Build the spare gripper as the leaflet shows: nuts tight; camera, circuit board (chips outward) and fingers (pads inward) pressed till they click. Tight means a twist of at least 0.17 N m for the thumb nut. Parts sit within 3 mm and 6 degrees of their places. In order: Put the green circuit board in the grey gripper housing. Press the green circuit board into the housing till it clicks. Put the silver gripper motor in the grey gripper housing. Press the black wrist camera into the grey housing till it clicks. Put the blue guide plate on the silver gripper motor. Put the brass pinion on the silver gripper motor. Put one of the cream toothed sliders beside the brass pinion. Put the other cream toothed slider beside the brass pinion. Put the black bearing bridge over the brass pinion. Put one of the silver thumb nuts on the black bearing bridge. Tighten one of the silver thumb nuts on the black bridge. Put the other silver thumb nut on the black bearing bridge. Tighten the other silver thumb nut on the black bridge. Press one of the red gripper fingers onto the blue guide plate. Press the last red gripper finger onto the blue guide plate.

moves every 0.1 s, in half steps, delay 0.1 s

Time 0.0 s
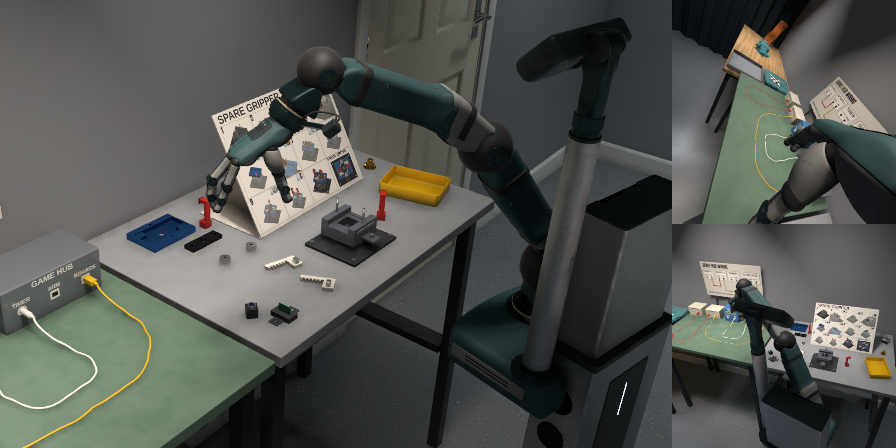C529 R476663563500600500406500466096t515488623i521606624m504606625e576651604

hold
Rm500498500
Ri498500500m500481499
Ri496500500m500456485
Ri495500500m501444462
Rm502458456
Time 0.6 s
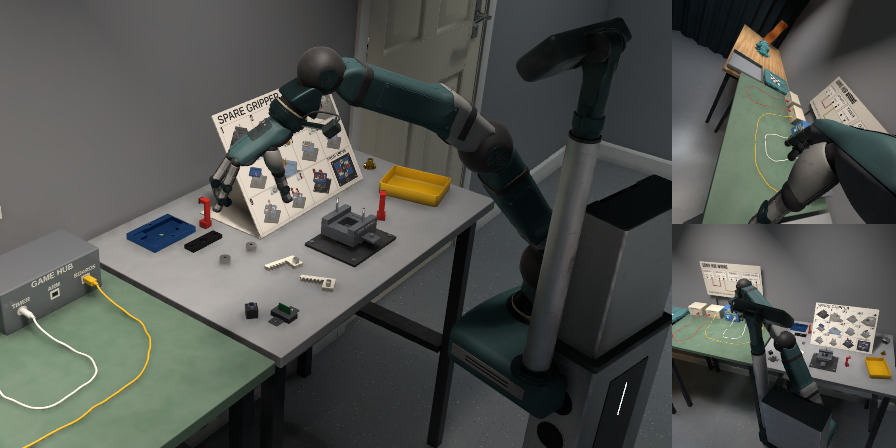C529 R476663563500600500406500466086t515488623i518605624m504574618e576651604

Ri498500500m502481468
hold
Rm501499493
Rm500500495
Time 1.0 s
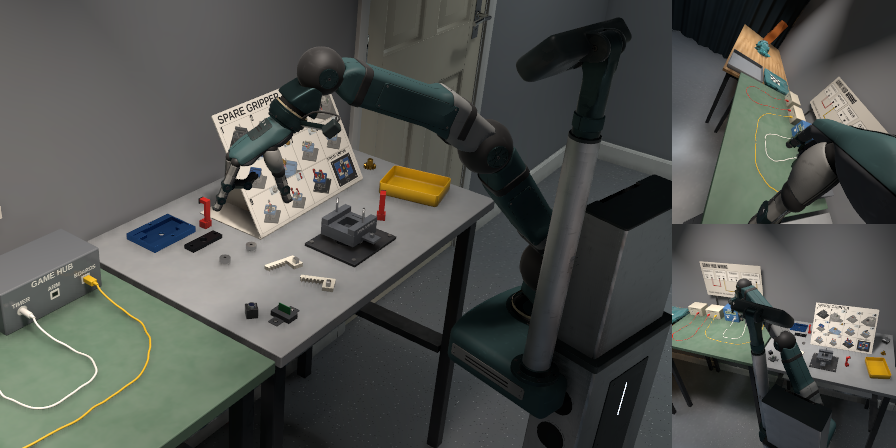C529 R476663563500600500406500466071t515488623i516605624m506543579e576651604

R500496500
R500488500e500488500
R500476500e502474500
R502462500e502460500
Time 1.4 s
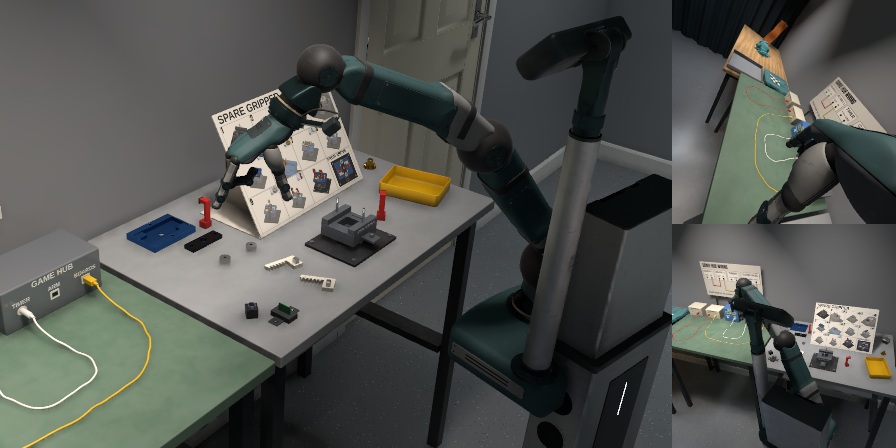C529 R476661563500600500406500466072t515488623i516605624m506544574e576651604

R502454500e498460500
R500446500e490464497
R500450500e492464497
R500456500e498460500
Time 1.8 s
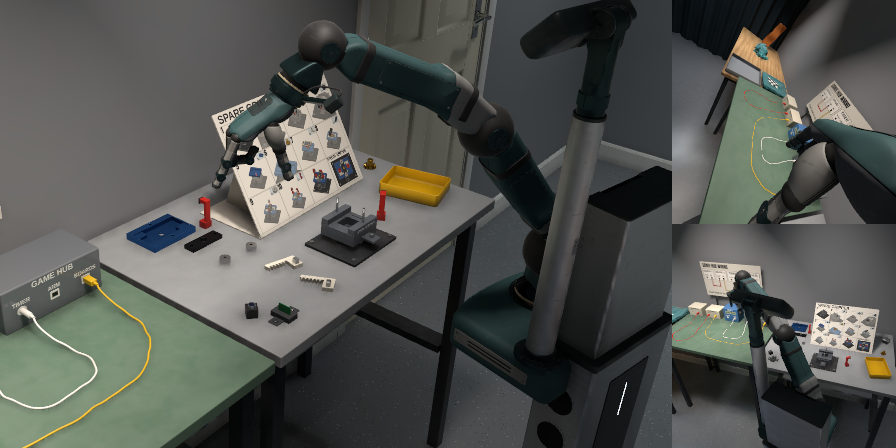C529 R476651563500600500406500466072t515488623i516605624m506544574e575643604

R500458500e500458500
R500456502e500458500
R500458502e502456500
R500458500e502456500
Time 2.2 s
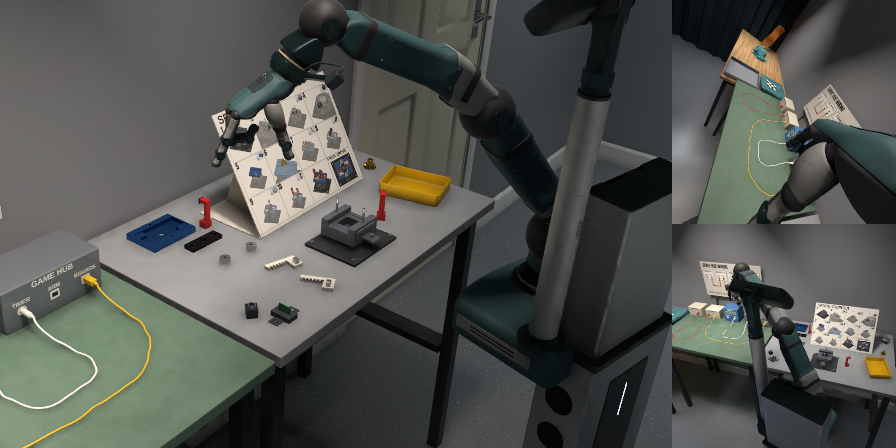C529 R476642563500600500406500466072t515488623i516605624m506544574e574635604

R500456500e500456500
R500456500e502456500
R500458500e502454500
R502456500e502456500
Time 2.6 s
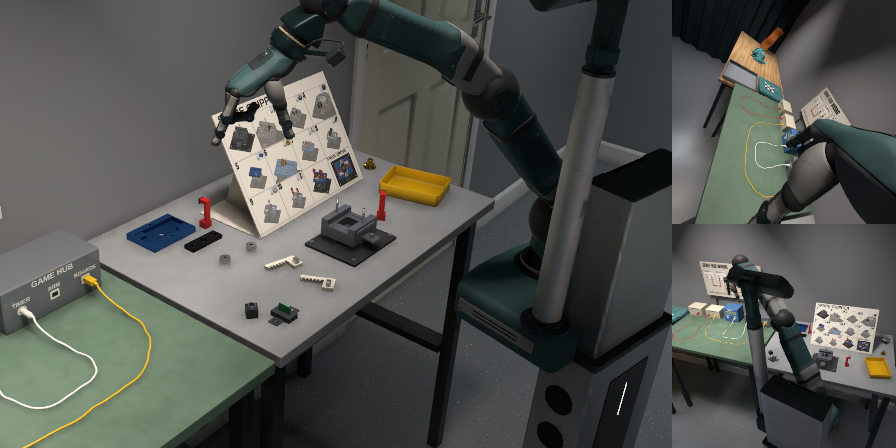C529 R476633563500600500406500466072t515488623i516605624m506544574e575625604

R502454500e500458500
R500456500e500458500
R500458500e500456500
R500458500e502456500
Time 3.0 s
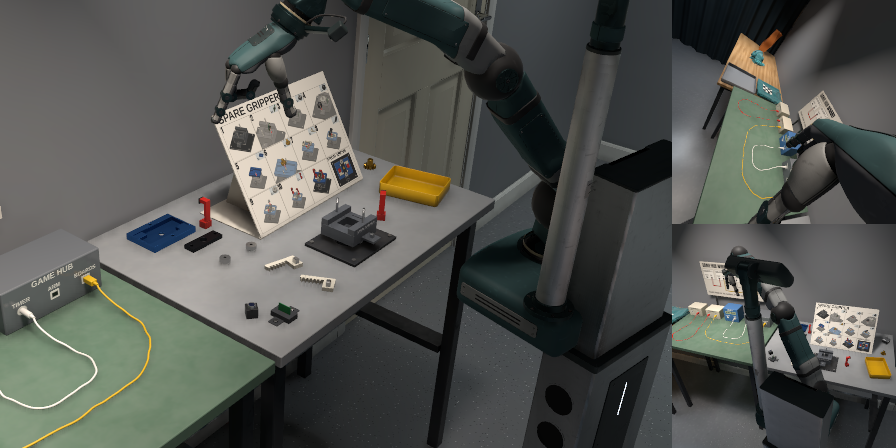C529 R476624563500600500406500466072t515488623i516605624m506544574e575616604

R500462500e506452503
R500474502e512454504
R502486502e508472503
R502496500
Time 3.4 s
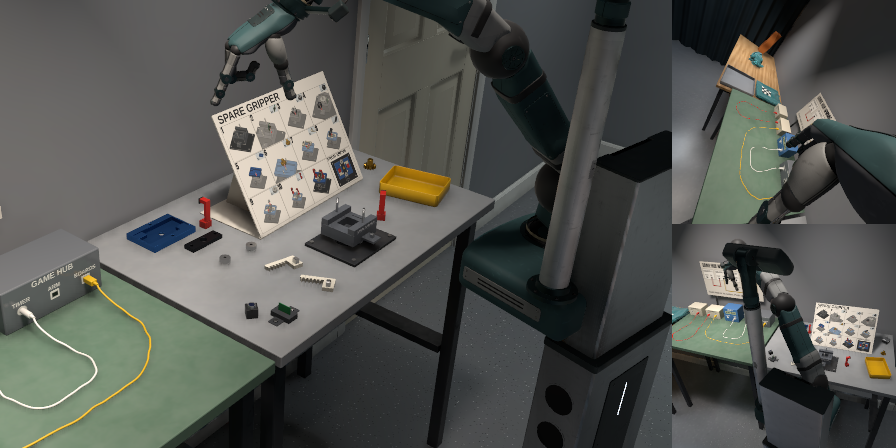C529 R476617563500600500406500466072t515488623i516605624m506544574e576607604

R500500500
hold
hold
R514498528498508500500t500502501i499498501
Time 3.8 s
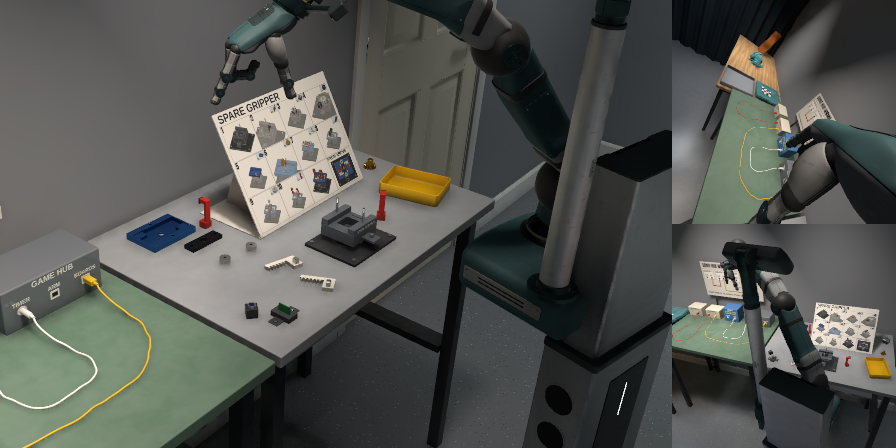C529 R476617563500600500406500466072t515488623i516605624m506544574e576606604

R526500555496514499500t500504501i500496501
R536496568494518501500t500515504i500486504m500500498
R533496564494516501500t500510501i500495501m500499500
R527500561496516499500t500504500i500500499m500500501
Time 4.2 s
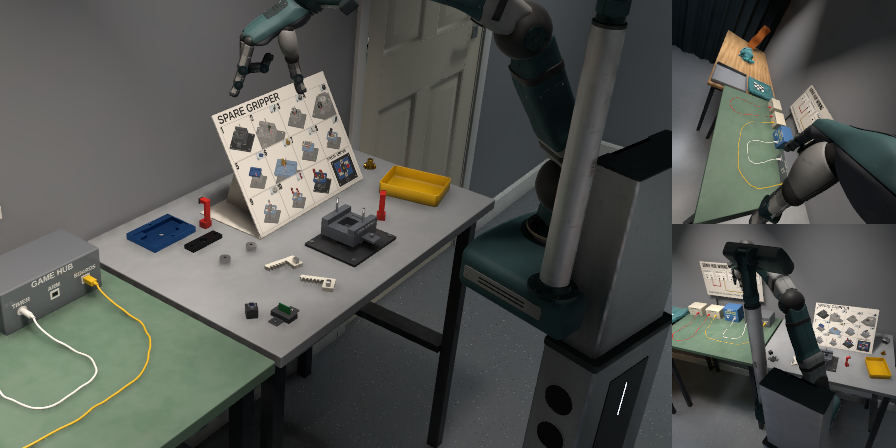C529 R481617573500600496403499475058t515496625i516594627m506544573e585600610

R525500561496516499500t500503498i500498498m500500501
R529498563494518499500t500507499i500497498
R531498563494518499500t500509500
R529500563496518499500t500505500
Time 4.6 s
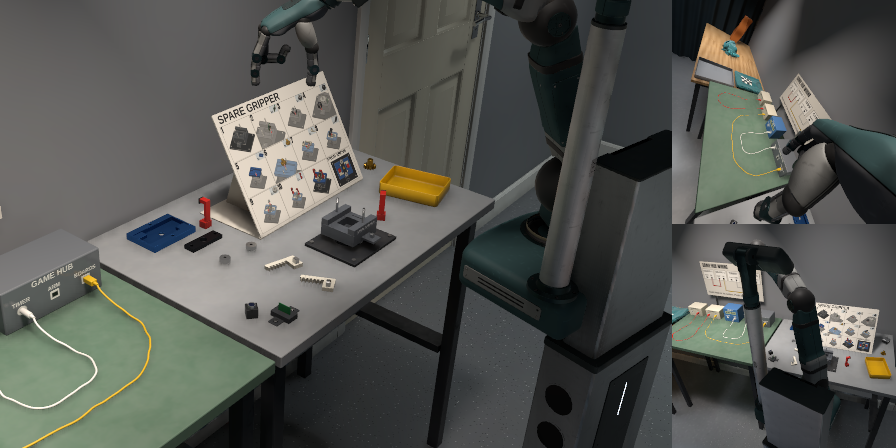C529 R487617585499600492401498487048t515504624i516590626m506543574e596595615

R527500563496518499500t500509500i500491500
R527498563496518499500t500504500i500494500
R527498561496518499500t500514499i500484499m500500497
R527500561496518499500t500503500i500495500m500501500
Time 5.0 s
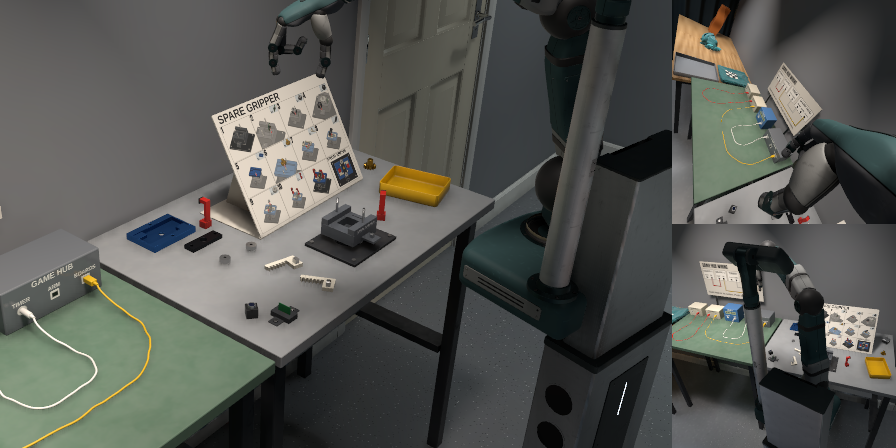C529 R493617597498599489400498500037t515511625i516583625m506543574e606592619

R529500563496520499500t500507500i500491500m500500501
R538498581494526501500t500502500
R546500598492532501500t500508500i500490500
R550502607492536501500t500510500i500495500
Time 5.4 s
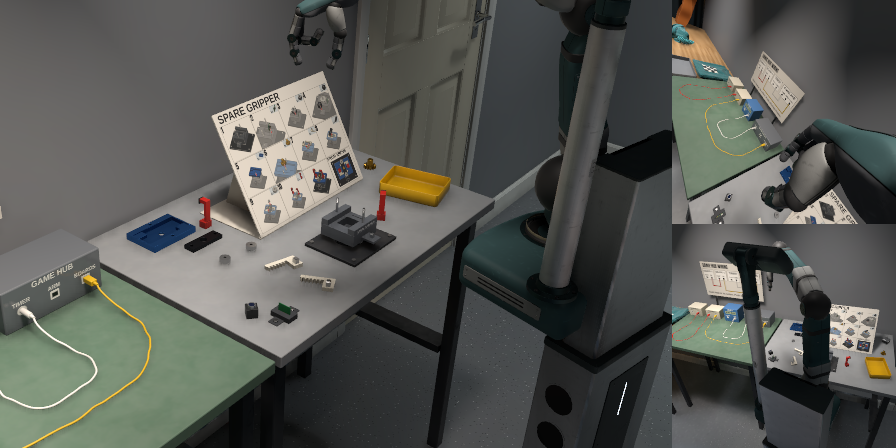C529 R499617612495599485401498517025t515518624i516573625m506543574e615591621

R550504607492536501500t500511500i500495500
R548512607493536503500t500504500i500495500
R549518605493538503500t500504500
R549524603493538503500t500504499i500495499m500500499
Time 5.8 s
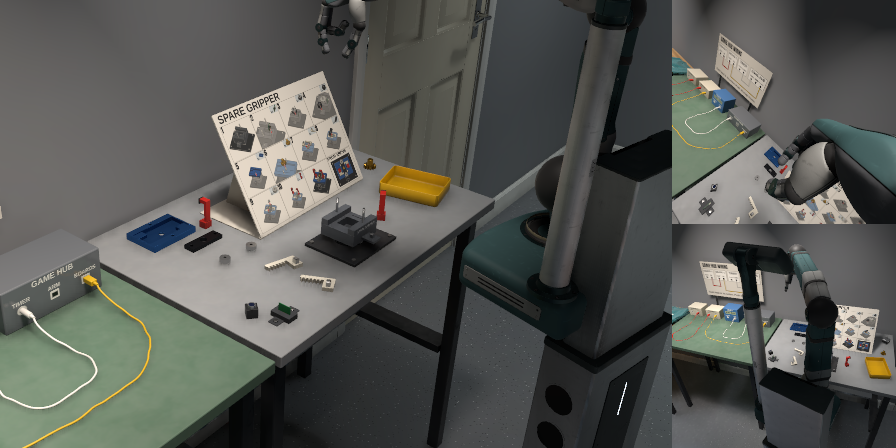C529 R509619632489597480409498542012t515528624i516566626m506543575e626591620

R547526600494536501500t501514496i501488496m500500497
R544526596492536499500t500503499i500497499m500500499
R543526592493536495500t501506498i501493498m500500498
R543526592493534495500t499493502i499507502m500500502
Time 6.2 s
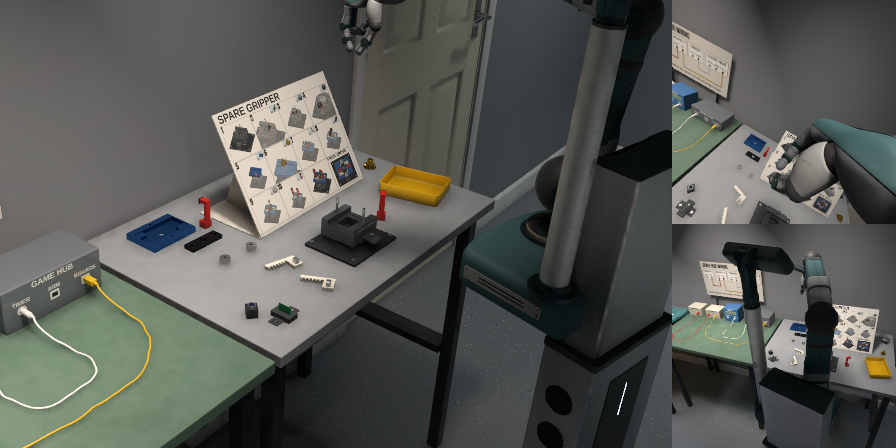C529 R518624650483596478424501565000t516536622i516558623m506543573e633592617

R543526592492534497500t500500501i500500501m500500501
R546526594494536501500t499494502i499506502m500500502
R548526596495538503500
R550528597495538505500
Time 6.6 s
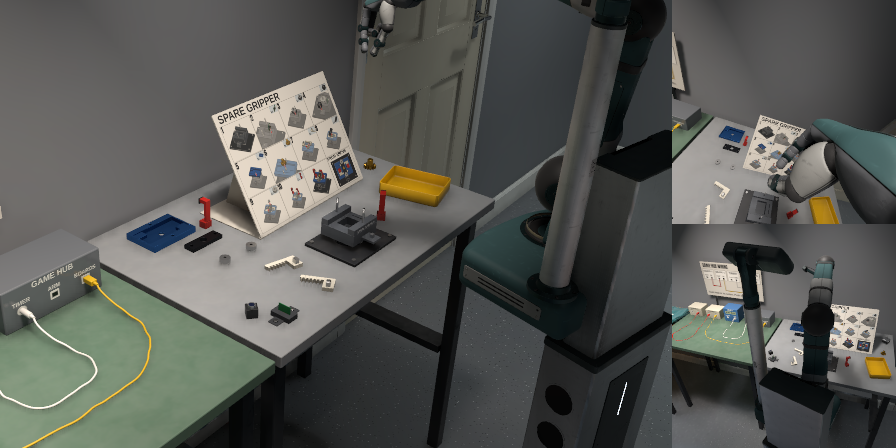C529 R526630668478595477442506581005t515533624i516562625m506543574e633592614

R550530597495538505500
R550540597497536506500
R547552590497534506500
R535562564501524506500
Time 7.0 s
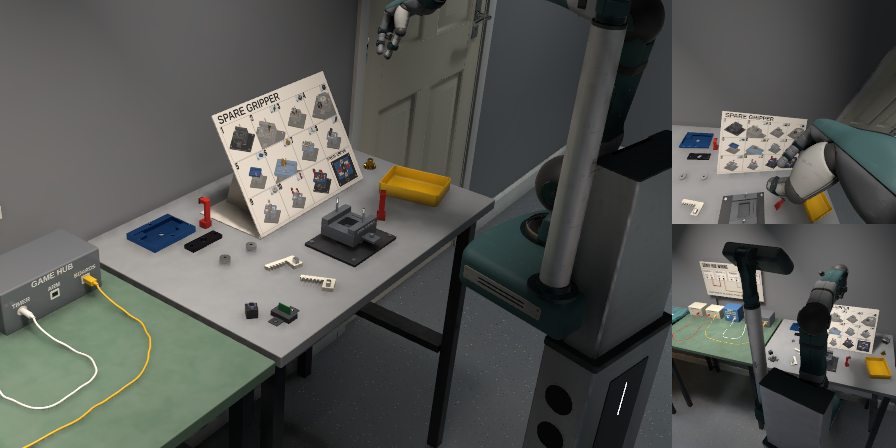C529 R535637686468593481465507593008t515530624i516563625m506543574e632592612

R519564533505512507500
R512564516507504505500
R508564511505502505500
R505568509504502503500
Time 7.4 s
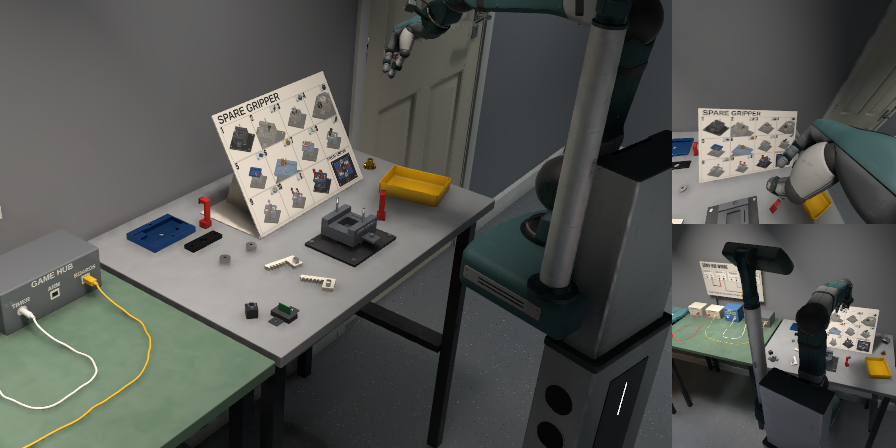C529 R538650693463592486473504596008t515530624i516563625m506543574e631592611

R503570505
R502570500
R502570500
R502568502
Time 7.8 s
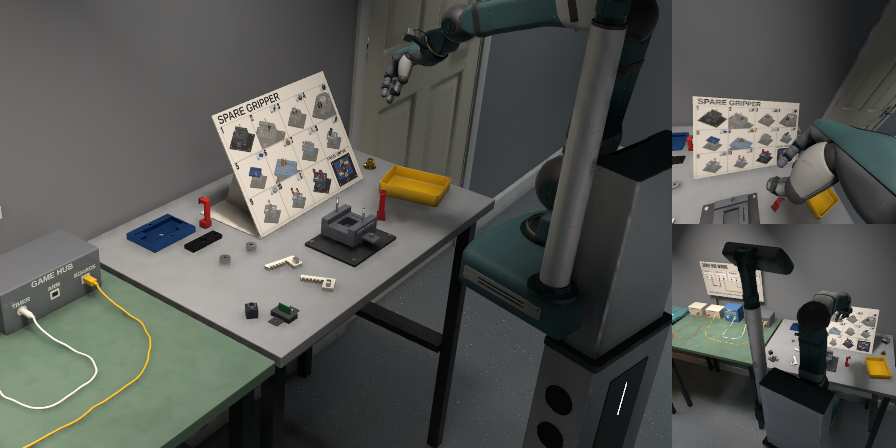C529 R538664693462591487473503596008t515530624i516563625m506543574e629592613

R502566502
R500564500
R500566500
R500576500
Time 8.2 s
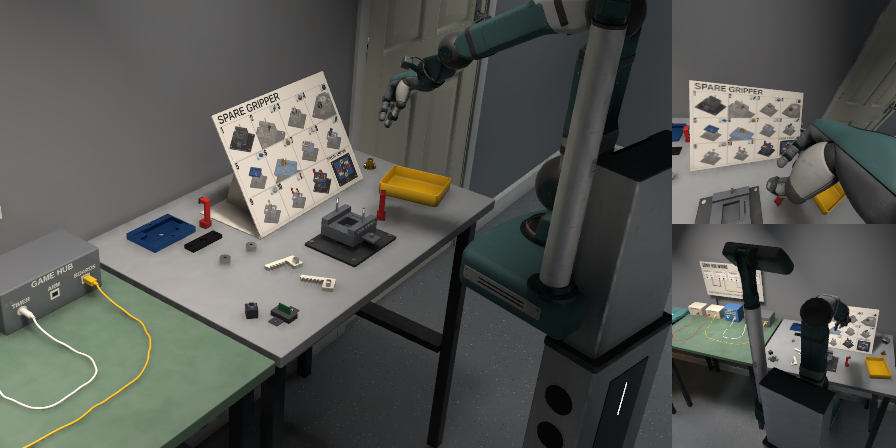C529 R538678693462591487473503596008t515530624i516563625m506543574e625591617

R500586500
R500578500
R502560500
R502534500
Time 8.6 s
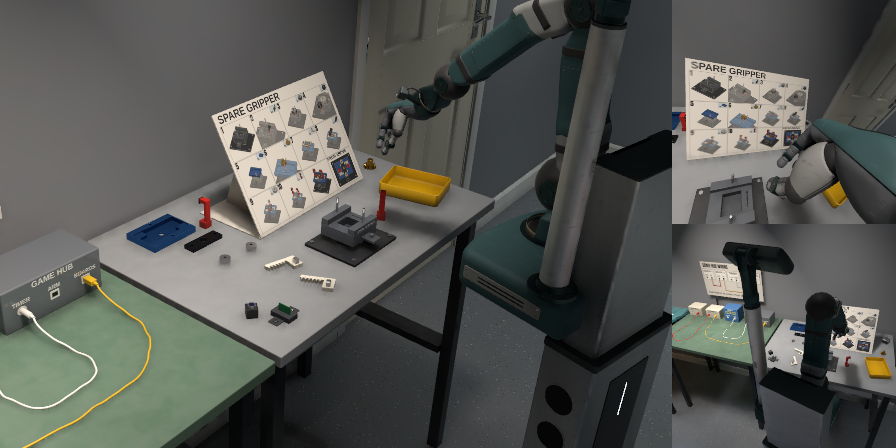C529 R538695693462591487473503596008t515530624i516563625m506543574e618591624

hold
hold
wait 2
B500500501
B500500505
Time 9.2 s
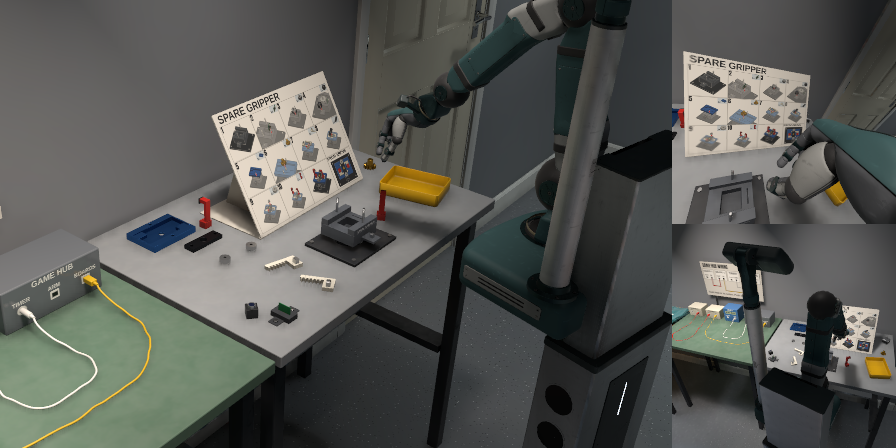C529 R538697693462591487473503596008t515530624i516563625m506543574e616591627

B500500512
B500500519
B500500526
B500500532
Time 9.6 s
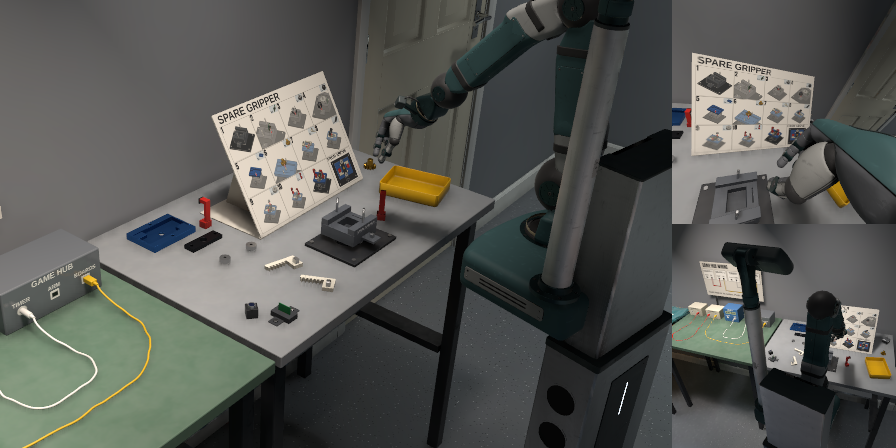C529 R536697691462591486470503595008t515530624i516563625m506543574e615591626

B500500538
B500500543
R498500498 B500500549
B500500554
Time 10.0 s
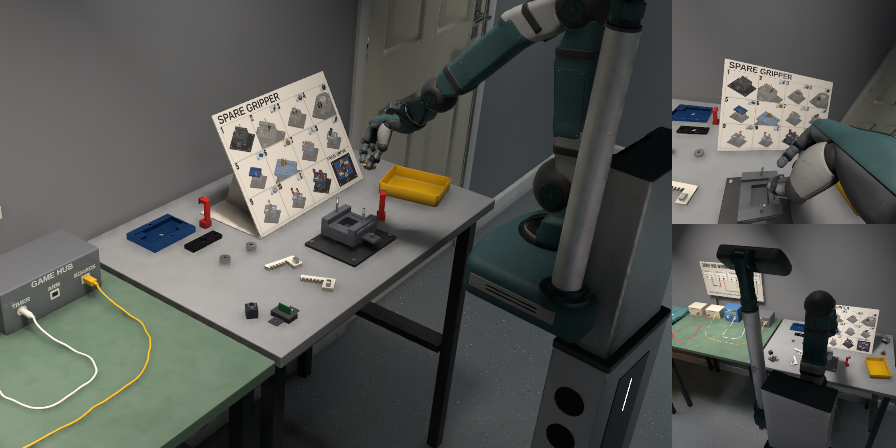C529 R528697680464591482461503592008t515530624i516563625m506543574e614591624

B500500559
B500500564
B500500569
B500500573
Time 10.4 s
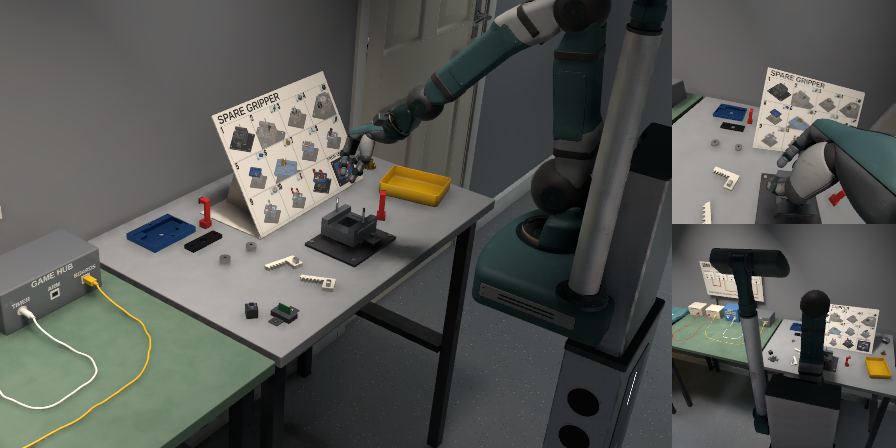C529 R517697662467591476446503584008t515530624i516563625m506543574e611591621

B500500576
B500500579
B500500582
B500500584
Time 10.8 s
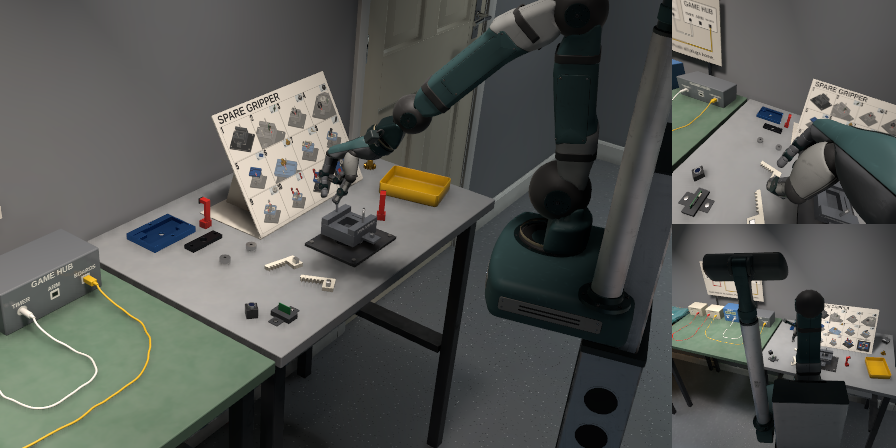C529 R509697636473591469429503570008t515530624i516563625m506543574e609591617

B500500586
R500500498 B500500588
B500500589
B500500589
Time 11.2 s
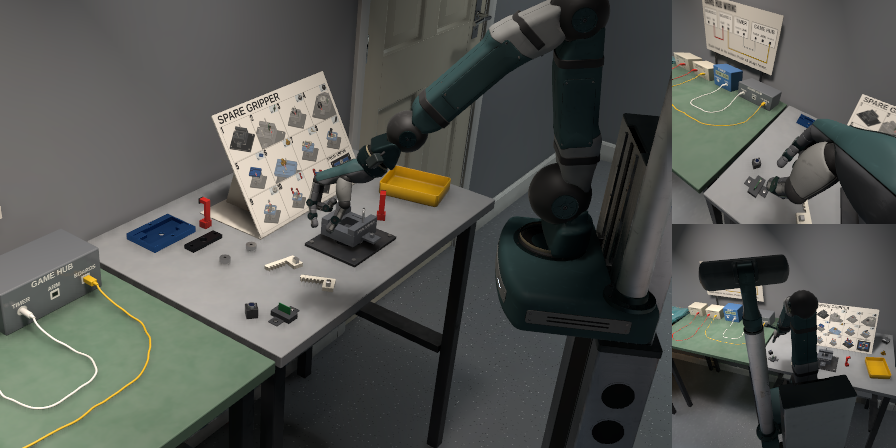C529 R506697605482591464414503550008t515530624i516563625m506543574e608591611

B500500589
B500500589
B500500588
B500500587
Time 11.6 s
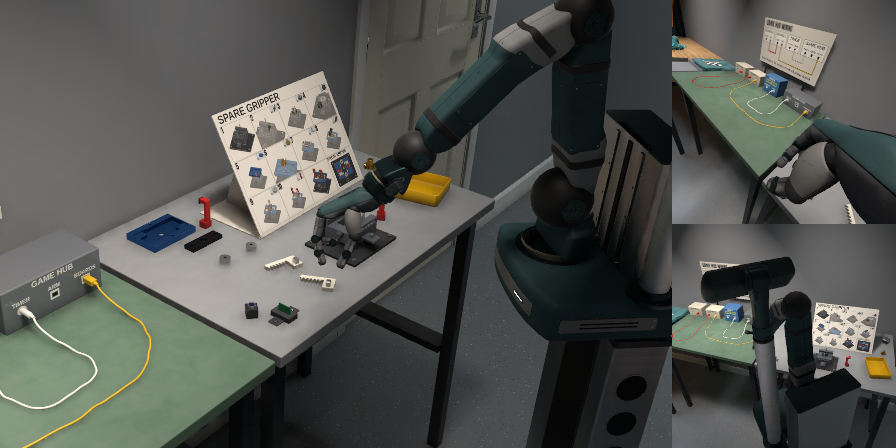C529 R512697573492591460404503526008t515530624i516563625m506543574e609591605

B500500585
B500500583
B500500580
B500500576
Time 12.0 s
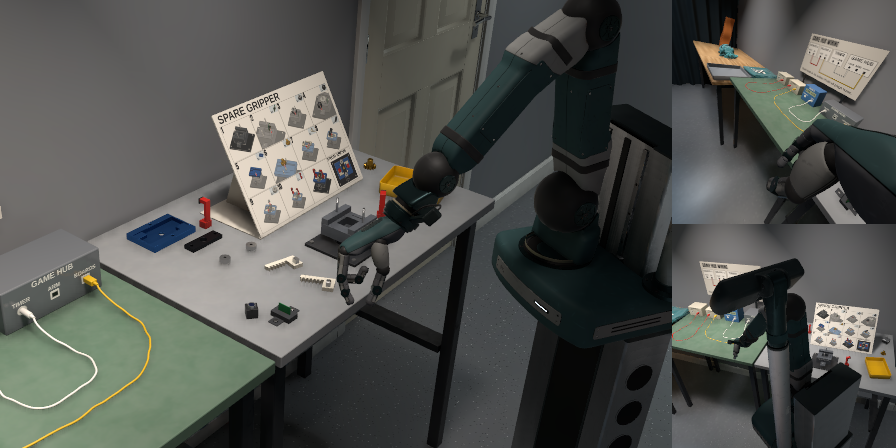C529 R524697545502591459400503502008t515530624i516563625m506543574e610591600

B500500572
B500500568
R500500500 B500500564
B500500559
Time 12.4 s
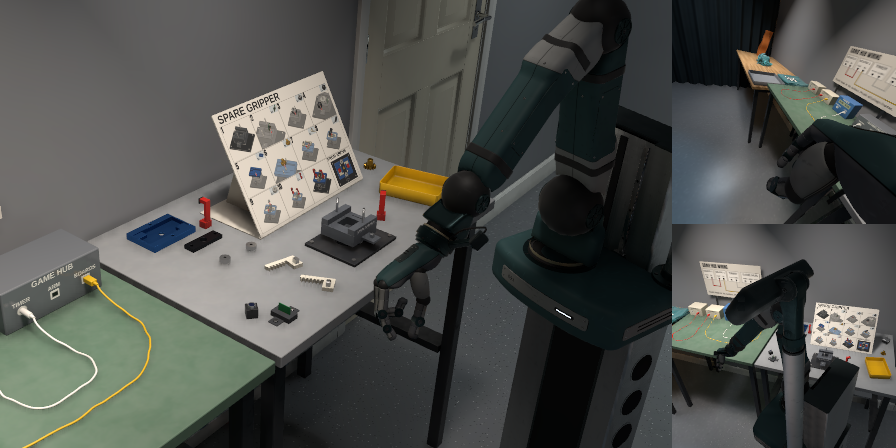C529 R540697524510591461402503481008t515530624i516563625m506543574e613591596

B500500554
B500500549
R500500500 B500500543
B500500537
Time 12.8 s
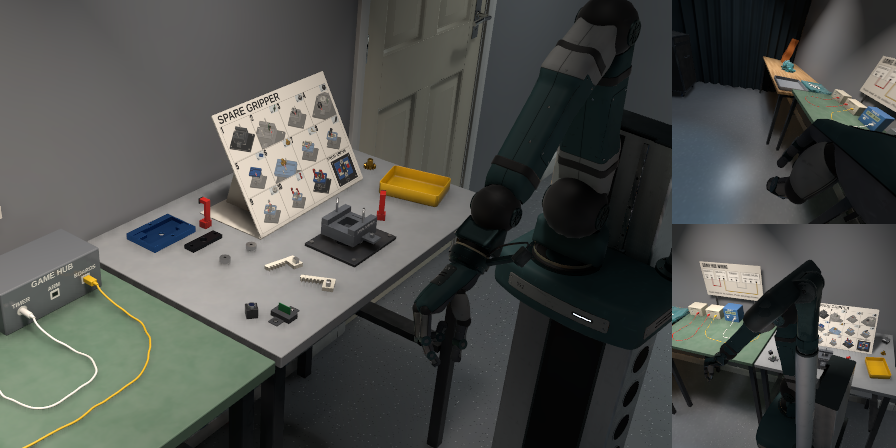C529 R555697511516591463406503465008t515530624i516563625m506543574e615591593

B500500531
R498500502 B500500525
B500500519
B500500512
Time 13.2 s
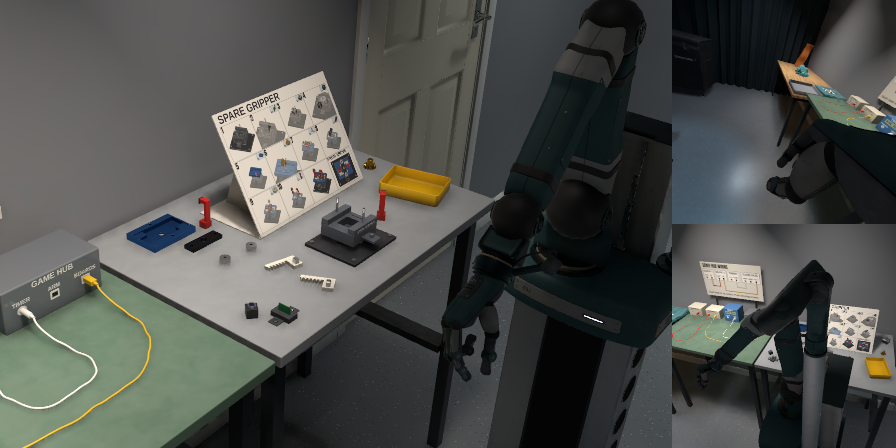C529 R565697504520591465410503457008t515530624i516563625m506543574e617591592

B500500506
B503500501
B509500500
B517500499
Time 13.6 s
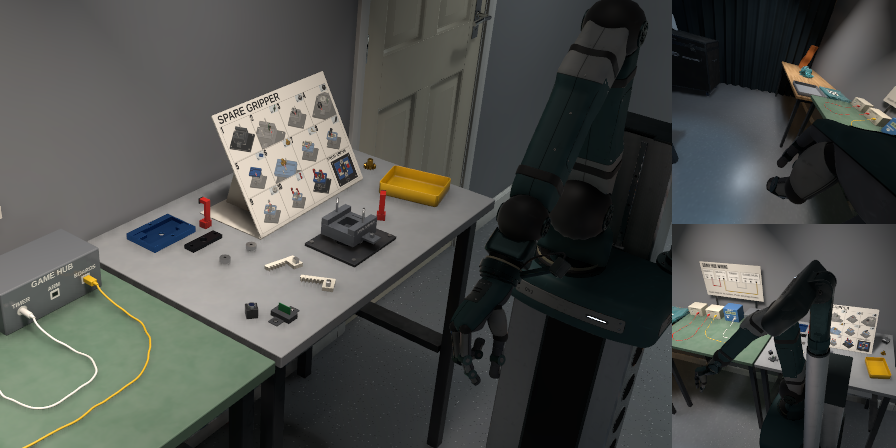C529 R567697503520591465411503455008t515530624i516563625m506543574e617591591

B524500499
R498500498 B532500499
B539500500
B546500500
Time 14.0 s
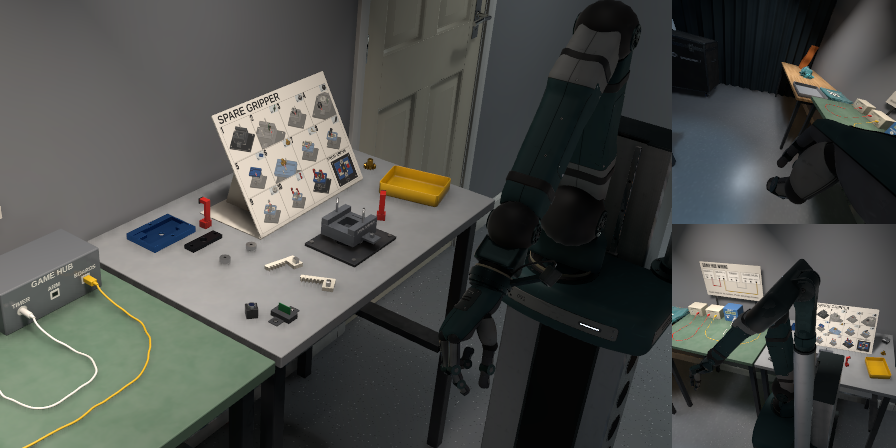C529 R561697495520591465411503455008t515530624i516563625m506543574e611591584

B552500499
B558500499
B562500499
B566500500
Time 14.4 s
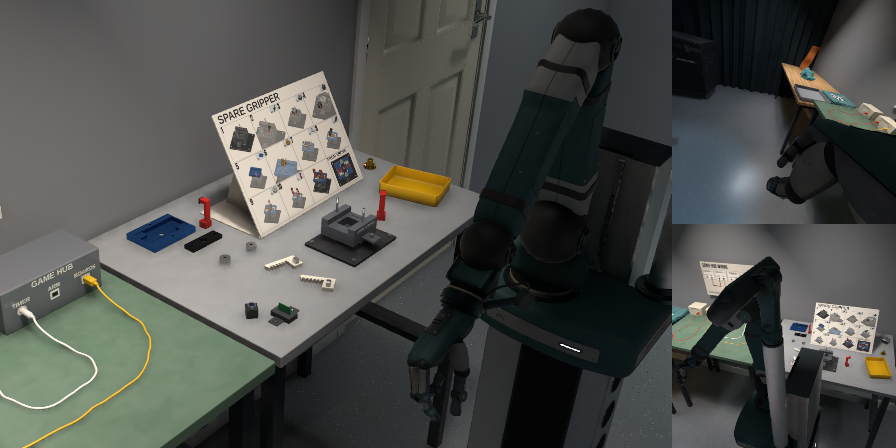C529 R548697479520591465411503455008t515530624i516563625m506543574e599591567

B569500499
B573500499
B574500499
B575500499
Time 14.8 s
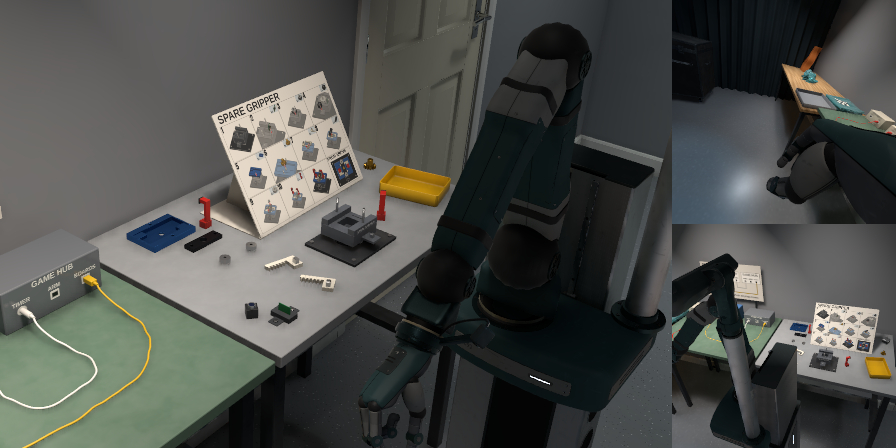C529 R530697456520591465411503455008t515530624i516563625m506543574e581591545

B575500499
B575500499
B573500500
B570500500
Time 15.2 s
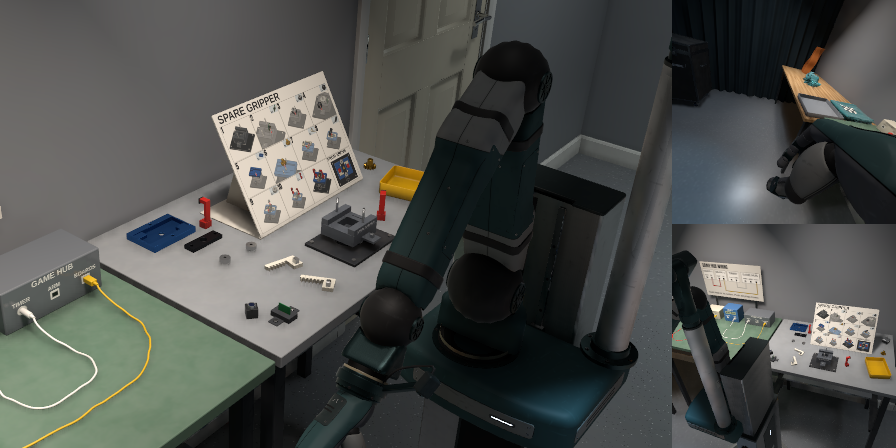C529 R511697431520591465411503455008t515530624i516563625m506543574e562591520

B567500499
B563500499
B559500499
B553500500
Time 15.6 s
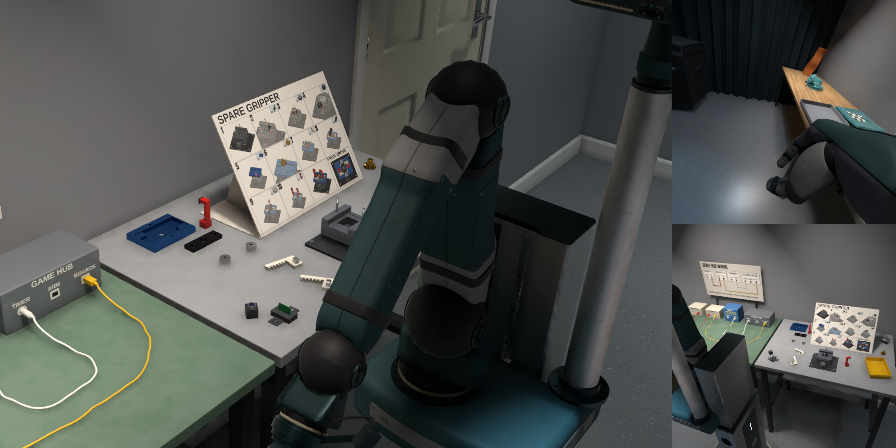C529 R495697412520591465411503455008t515530624i516563625m506543574e544591498

B547500500
B540500500
B534500499
B526500499
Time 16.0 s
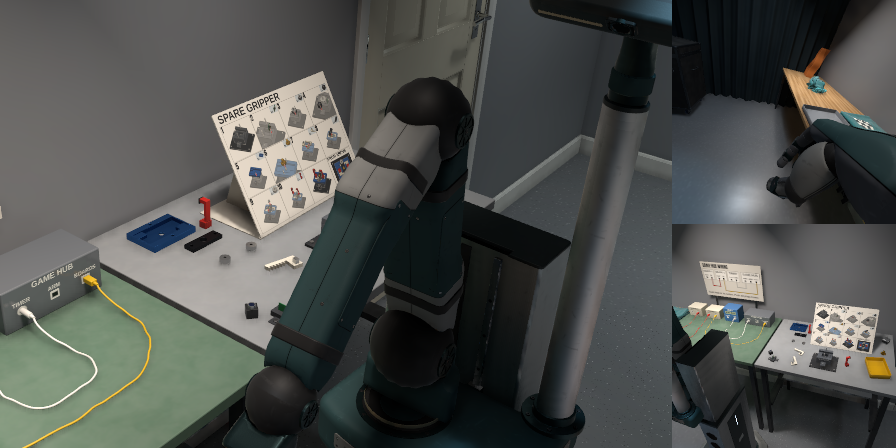C529 R481697393520591465411503455008t515530624i516563625m506543574e532591482

B519500500
B511500500
B505500499
B503500493
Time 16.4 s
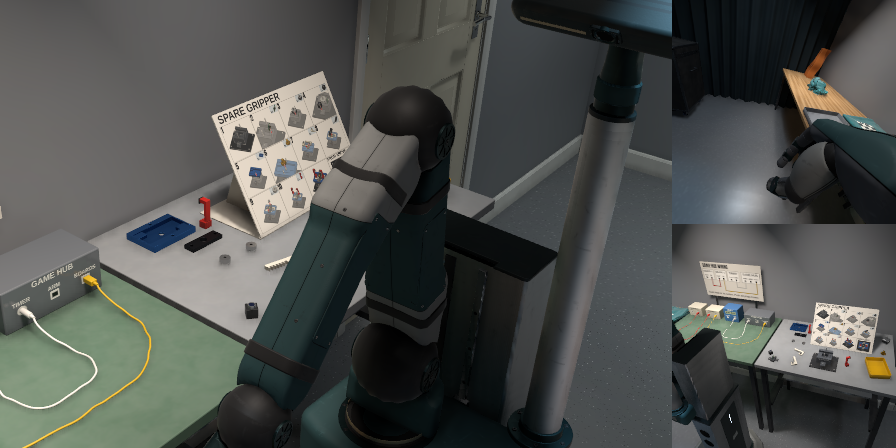C529 R475697386520591465410503456008t515530624i516563625m506543574e527591475

B506500483
B511500472
R496502499 B516499462
B520499452
